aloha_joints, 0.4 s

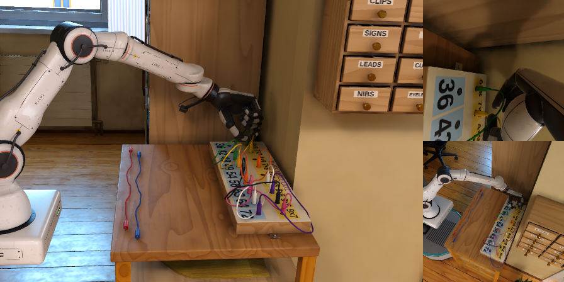R joints -33 33 82 -76 38 16, 788 302 860, 47 -53 -70, 76 65 2, 4, tips 25 48 155, 25 85 157, 9 62 100, -14 57 92, -31 57 80. Torso joints 332. Base. Camera 453 -1250 1438, 12 93 -35, 99 -11 5
[-0.585, 0.582, 1.423, -1.325, 0.657, 0.286, 0.03, 0.025, 0.048, 0.155, 0.025, 0.085, 0.157, 0.009, 0.062, 0.100, -0.014, 0.057, 0.092, -0.031, 0.057, 0.080, 0.332, 0.000, 0.000, 0.000]

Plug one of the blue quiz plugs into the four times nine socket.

[-0.656, 0.538, 1.282, -1.233, 0.989, 0.115, 0.02, 0.025, 0.049, 0.155, 0.025, 0.085, 0.157, 0.009, 0.062, 0.105, -0.014, 0.057, 0.094, -0.031, 0.056, 0.083, 0.332, 0.000, 0.000, 0.000]
